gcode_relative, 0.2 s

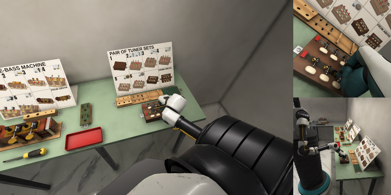R 352 -404 59, 1 -1 -100, 92 -39 1, 0, tips 21 44 80, 18 45 124, 6 44 74, -10 40 66, -23 38 60. Base. Head -38 52. Camera 49 -51 747, 49 -38 -78, -62 -79 0

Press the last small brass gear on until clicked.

G91 G1 X-3.0 Y0.9 Z-9.9
